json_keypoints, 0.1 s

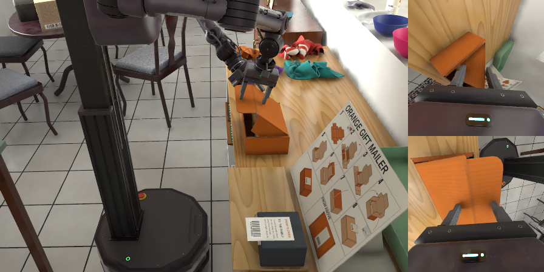R 442 -4 911, -24 9 -97, -97 3 24, 73. L 470 120 864, 55 -56 -62, 64 -20 74, 47. Base. Camera 309 -1169 1560, -3 82 -57, 100 1 -4
{"right": {"points": [470.7, -15.3, 1027.1, 486.9, -5.6, 899.8, 396.7, -3.2, 922.5]}, "left": {"points": [404.3, 187.0, 938.4, 491.7, 113.4, 888.8, 449.0, 126.7, 838.9]}, "base": [0.0, 0.0, 0.000]}

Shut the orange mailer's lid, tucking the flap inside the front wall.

{"right": {"points": [470.5, -17.5, 1019.6, 487.4, -7.1, 892.5, 397.4, -4.8, 914.5]}, "left": {"points": [406.6, 186.7, 940.6, 506.5, 109.3, 904.8, 437.6, 130.9, 825.8]}}
